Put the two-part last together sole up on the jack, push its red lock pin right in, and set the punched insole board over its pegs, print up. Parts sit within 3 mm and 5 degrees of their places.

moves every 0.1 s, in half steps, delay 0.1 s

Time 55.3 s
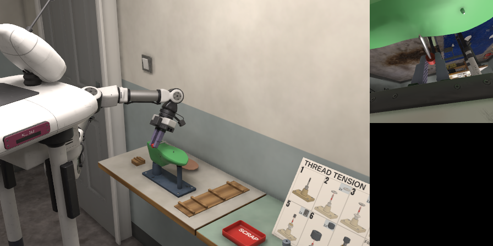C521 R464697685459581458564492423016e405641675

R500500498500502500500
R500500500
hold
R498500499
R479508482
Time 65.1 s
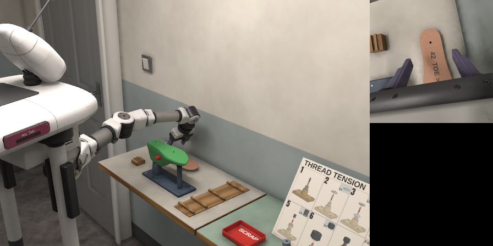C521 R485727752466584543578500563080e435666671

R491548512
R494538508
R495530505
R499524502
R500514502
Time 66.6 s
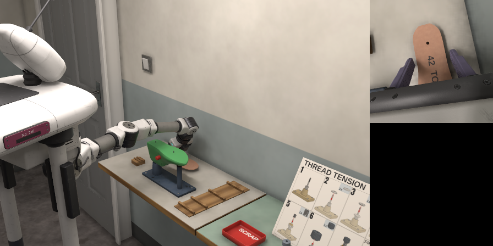C521 R483740755465583543578500562068e439675668

R498500500500500500496
R500500500
R500500500500500500496
hold
R500500500500500500496
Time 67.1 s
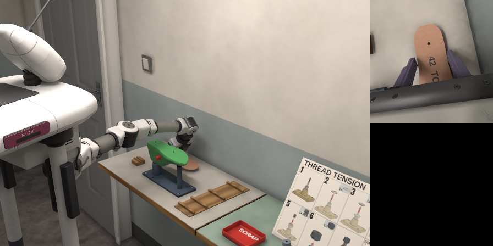C521 R483740755465583543578500562062e439675668

hold
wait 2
R500478498
R501452496
R501434487
R503430477500498498500
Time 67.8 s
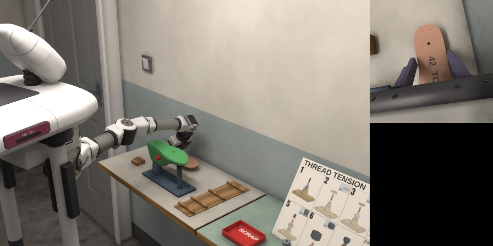C521 R483735755465583543578500562061e437672670

R506426464
R506422455
R506422447499500502500
R507424441
R509430434
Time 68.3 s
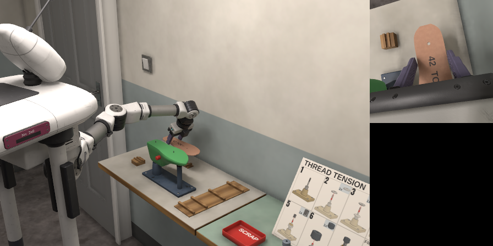C521 R484715745466583543578500563061e427657673

R508436430
R511448425
R511456423
R510468430
R507478443
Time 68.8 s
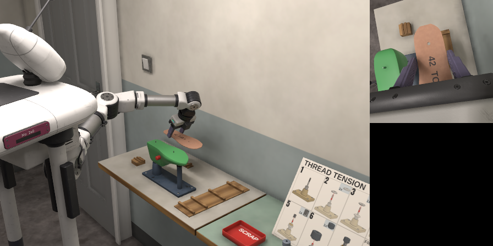C521 R486699725465583543578500563061e421645673

R504490466
R502496489500500500500
R501500498
hold
R497502497
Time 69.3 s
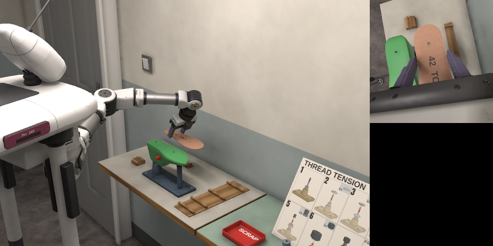C521 R487696718465583543578500563061e420642672

R480502486
R461500472
R448500463
R446502461
R450504464
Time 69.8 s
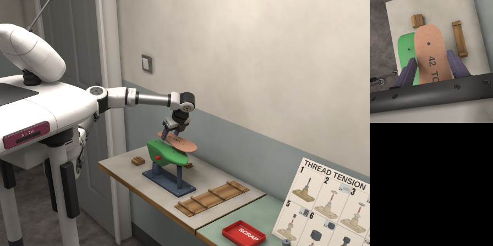C521 R478697711466583544578499562061e411640674

R458504471498498500500
R470508478
R482510486
R492512492
R495512497
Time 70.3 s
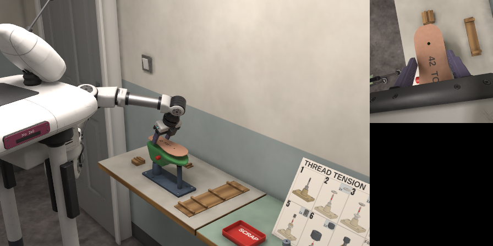C521 R470699705465583543578500563061e402638674

R498514500
R500514500
R500512500
R500510500
R500506500
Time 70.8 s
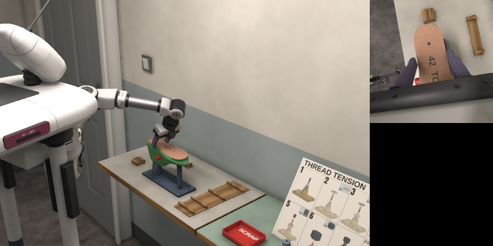C521 R470702705465583543578500563061e401640675

hold
hold
R500502500500500500523
R500500500
hold
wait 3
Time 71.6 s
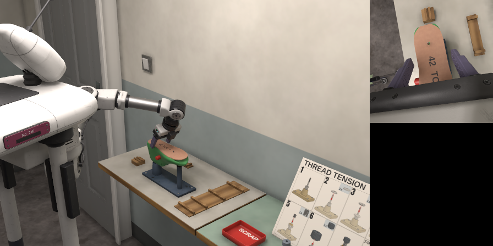C521 R470703705465583543578500563083e401640675

hold
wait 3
R503474497
R506446492
R511428485
R516424482
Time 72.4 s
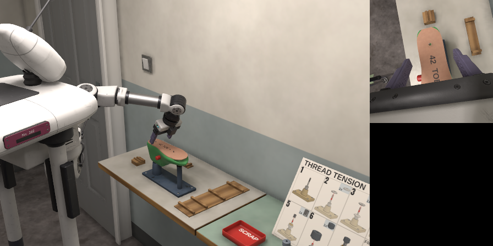C521 R471695704465583543578500563084e402637674

R521418476e519470485
R524416472
R524422472
R519436477
R511464487
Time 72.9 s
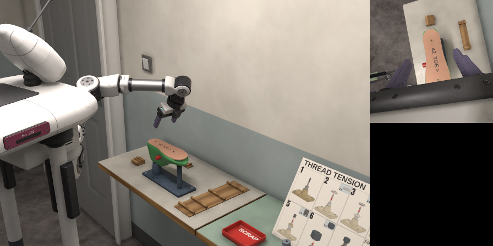C521 R476674697465583543578500563084e406628669

hold
hold
hold
hold
R500500500
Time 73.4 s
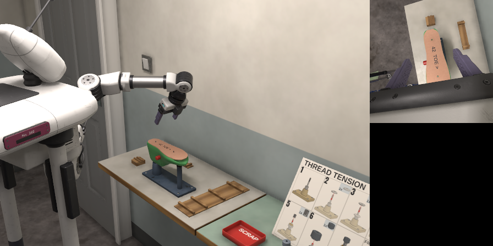C521 R477671696465583543578500563084e408626668

hold
hold
hold
hold
hold
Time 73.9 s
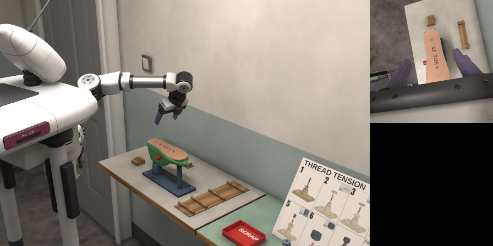C521 R477671696465583543578500563084e408626668

done
